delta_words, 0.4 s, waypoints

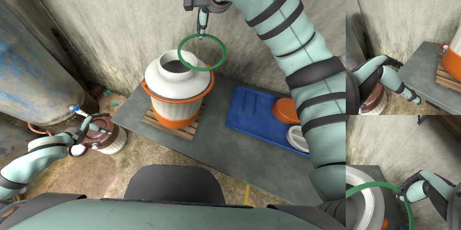R 92 201 432, 0 99 13, -3 -13 99, 4, tips 13 30 104, 17 48 105, 3 47 105. L -288 461 224, 63 72 30, 43 0 -90, 81, tips 13 11 103, 18 -88 104, 3 -90 105. Base. Camera 1340, 0 87 50, 100 1 0

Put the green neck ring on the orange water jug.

R left 72 near 10 cw 4 tipleft 1 close 4t500509497i500494498m500497499 L right 0t500499499i500498500m500500500
